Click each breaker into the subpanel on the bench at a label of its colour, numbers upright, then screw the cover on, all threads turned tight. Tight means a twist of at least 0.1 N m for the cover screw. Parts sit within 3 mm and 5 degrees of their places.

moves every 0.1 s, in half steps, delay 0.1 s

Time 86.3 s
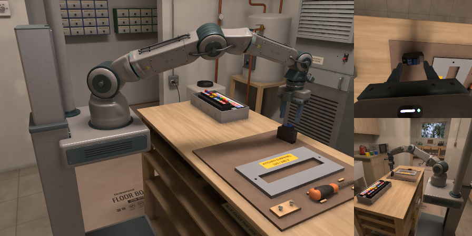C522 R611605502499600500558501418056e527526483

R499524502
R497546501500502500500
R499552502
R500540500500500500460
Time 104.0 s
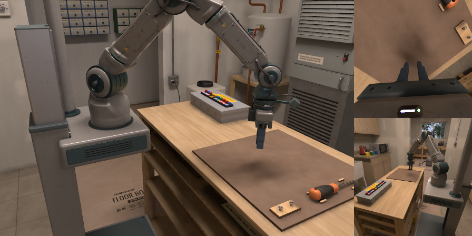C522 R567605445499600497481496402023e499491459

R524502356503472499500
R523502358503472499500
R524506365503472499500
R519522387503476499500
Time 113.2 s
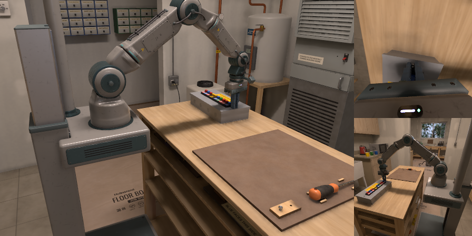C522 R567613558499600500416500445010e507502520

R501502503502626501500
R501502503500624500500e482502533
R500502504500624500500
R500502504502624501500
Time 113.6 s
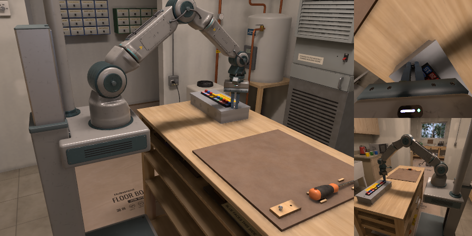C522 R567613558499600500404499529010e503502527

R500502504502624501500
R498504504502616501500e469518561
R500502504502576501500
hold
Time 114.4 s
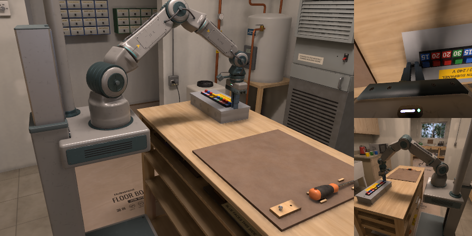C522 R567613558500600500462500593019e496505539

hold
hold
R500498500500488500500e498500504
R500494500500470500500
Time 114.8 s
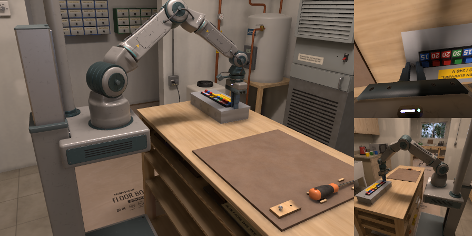C522 R567613558500600500462500592015e495505540

R498494499500434500500
R499498497500400500500
R498500499500382500500
R499498502500378500500
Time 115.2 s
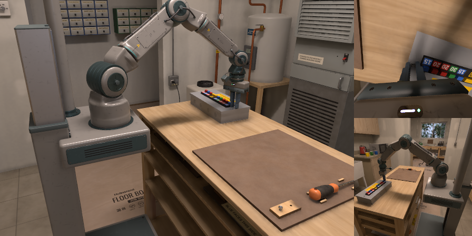C522 R567612558500600500415500552015e498503536

R499498502500378500500
R500500500500378500500
R501500498501378498500
R501498498501378498500
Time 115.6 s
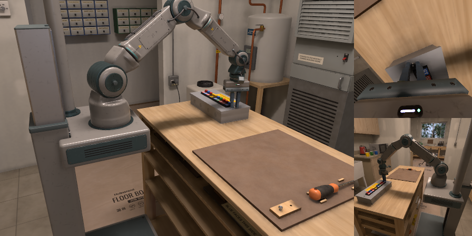C522 R567612558499600500405500470015e501502529

R500498500500378500500
R500500500498378499500
R500502500498378499500
R498500499500378500500
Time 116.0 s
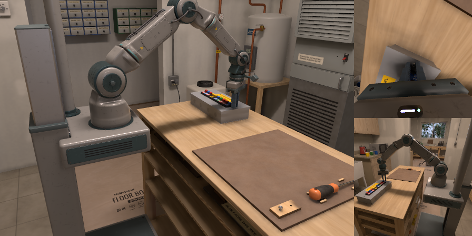C522 R567612558500600500451500413015e504501524

R500500500500378500500
R500500500500378500500
R499500502500378500500e519506460
R500500500500378500500
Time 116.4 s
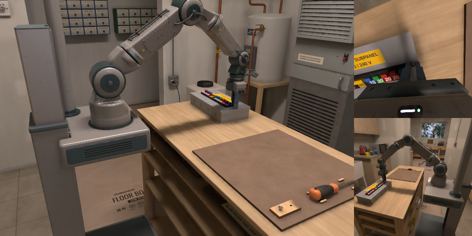C522 R567612558499600500534500406015e508502517

R500500500501378498500
R498500499499378497500
R497500501498378499500
R500500500498378499500
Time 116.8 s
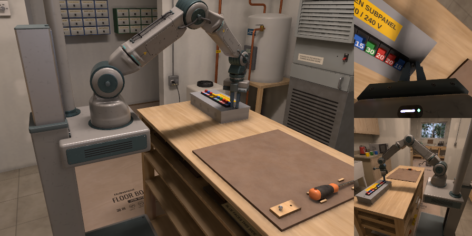C522 R567612558500600500594500465015e512503510

R502500501500378500500
R500500500500378500500e521520461
R500500500500380500500
R501500498500380500500
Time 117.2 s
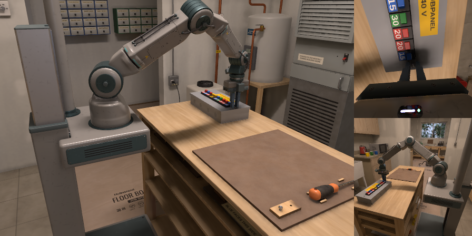C522 R567612559500600500588500548015e516507503

R498500499500378500500
R498500499500378500500
R500500500500378500500
R500500500501378498500
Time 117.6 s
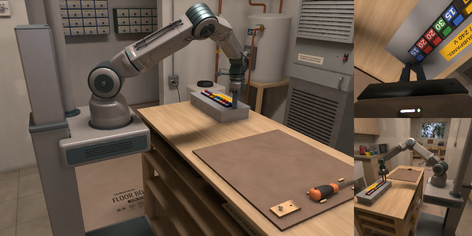C522 R567611558499600500522500598015e520511497

R499502502501378498500e520534463
R497500501500386500500
R500500500500426500500
R500500500500470500500
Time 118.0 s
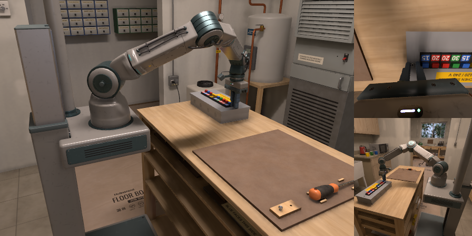C522 R567611559499600500441499581015e524518490

R499500502500494500500
hold
hold
R500502500
R500504500
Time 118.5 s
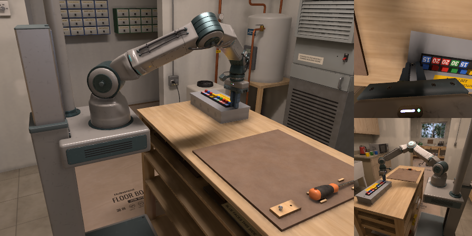C522 R567611559499600500439499579014e524518490

R500506500
R500506500500500500486
hold
hold
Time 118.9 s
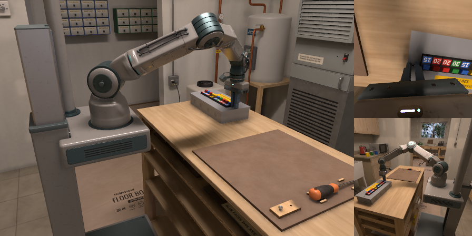C522 R567612558500600500439499579010e524518490

hold
R498502499500508500500
R498502499500548500500
R498502499500594500500e491484516
R497502501500620500500
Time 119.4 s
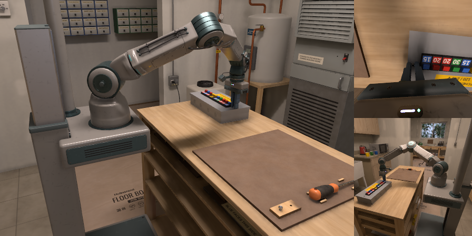C522 R567612558500600500449500586010e523517490

R497502501502624501500
R497502501502624501500
R499502502501626503500
R499502502501626503500
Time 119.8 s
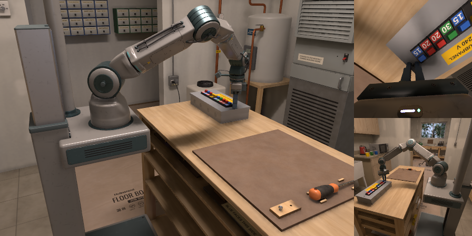C522 R567612558500600500530500595010e520512495

R499502502502626501500
R498502504500626500500e484482530
R500502504500626500500
R500502504502624501500
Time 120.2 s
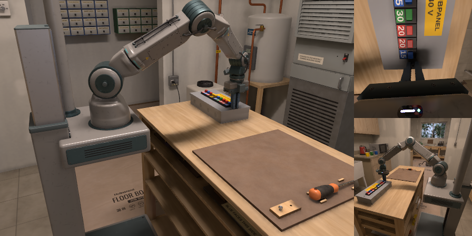C522 R567612558500600500593500537010e517508501

R501502503502624501500
R501502503502624501500
R501502503502626501500
R503502504502626501500
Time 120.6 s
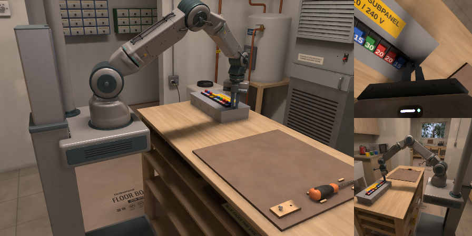C522 R567612558499600500583501444010e512504510

R503502504500626500500
R503502504500624500500
R503502504500624500500
R504502502503626499500
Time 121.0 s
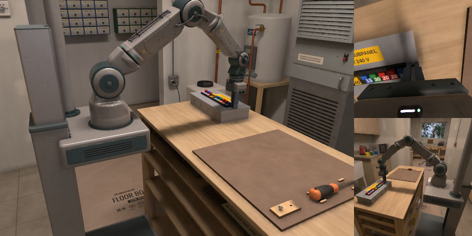C522 R566613558499600500521500402010e509503516

R504502502503626499500e485498531
R504502502500624500500
R502502501500624500500
R502504501500626500500
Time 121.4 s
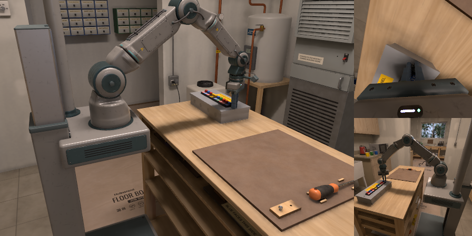C522 R567613558499600500431499428010e504502524

R502504501500626500500
R502504501502624501500
R500504500502624501500
R500504500500624500500
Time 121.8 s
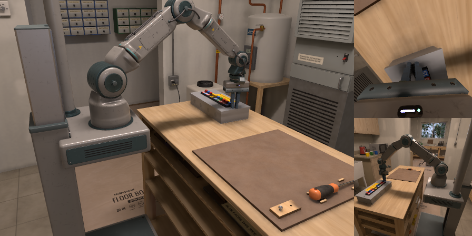C522 R567613558500600500400500497010e501503530

R500504500499624502500
R500504500501624503500
R498504499501616503500
R498504499499576502500
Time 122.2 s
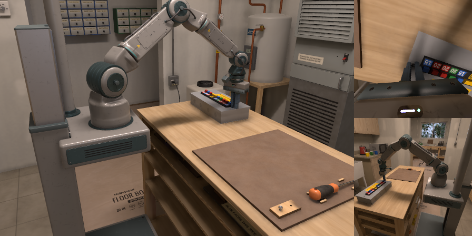C522 R567613558500600501433499574010e497505538

R498504499499532502500
hold
R497504501500500500500
hold
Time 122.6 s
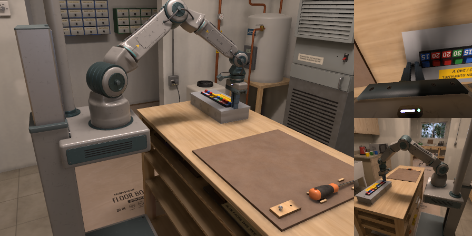C522 R567613558500600500462500593010e495506541

hold
R497504501499500502510
R499504502499500502505
Re500506509
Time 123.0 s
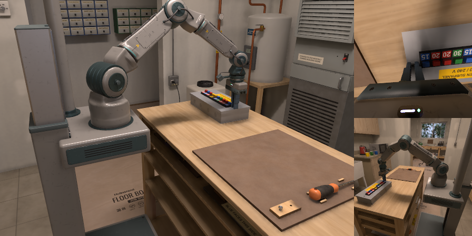C522 R567613558500600500463500593014e495506541

R500504500502498501500
hold
hold
R500504500500496500500
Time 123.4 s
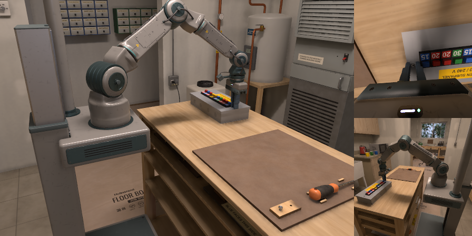C522 R567613558499600500463499593015e495506541

R500500500500486500500e494504506
R500496500500470500500
R500494500500436500500
R501494498501400498500
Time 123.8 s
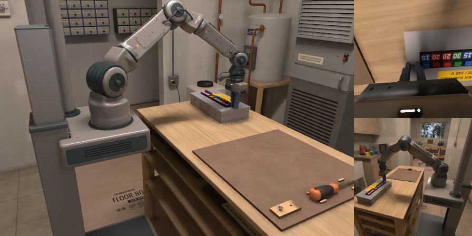C522 R567613558499600500454500589015e494507542

R501498498501382498500
R500500500500378500500
R501500503500378500500
R500500500501378498500
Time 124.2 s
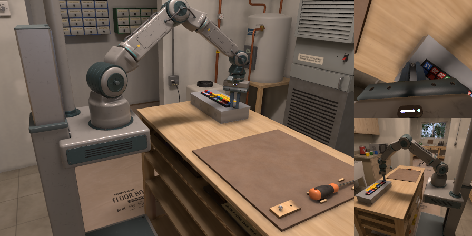C522 R567612558499600500406499533015e497504536

R500500500501378498500
R500498500499378497500
R500498500498378499500
R498500499498378499500
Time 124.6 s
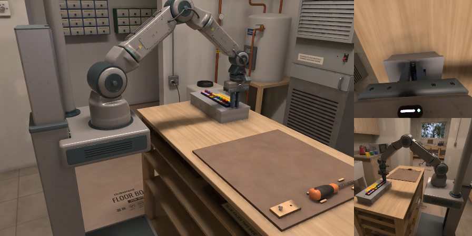C522 R567612558500600500413500450015e501502529

R501500498500378500500
R501500498500378500500
R500500500500378500500
R499500502500378500500
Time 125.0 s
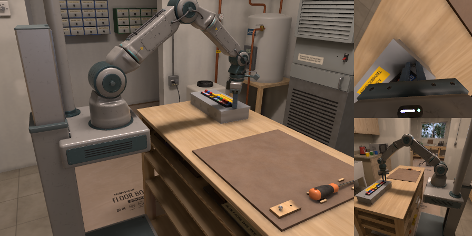C522 R567612558500600500482500402015e505501522

R500500500500378500500
R500500500498378499500
R500500500499378497500e521506461
R500500500501378498500
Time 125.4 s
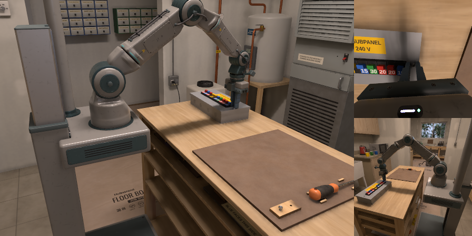C522 R567612558499600500562501422015e509502515

R498500499500378500500
R498500499498380499500
R499500502498380499500
R500500500500378500500
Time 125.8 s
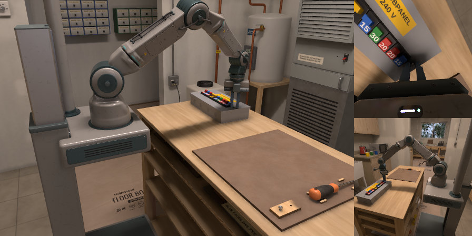C522 R567612558500600500600500496015e513504508

R501500498500378500500
R500500500500378500500
R500500500500378500500
R500500500500378500500
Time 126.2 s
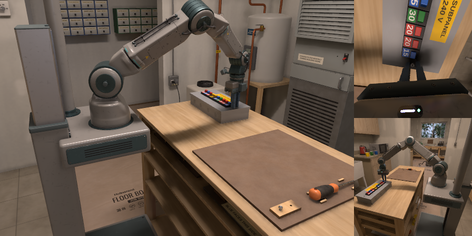C522 R567612558499600500568500573015e517507501

R500500500500378500500
R498500499501378498500e518526467
R498502499501378498500e522534460
R498500499500386500500
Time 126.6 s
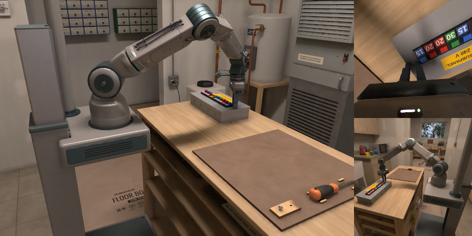C522 R567611559499600500489500599015e520512495

R500500500500426500500
R499500502500470500500
hold
R500500500500500500500
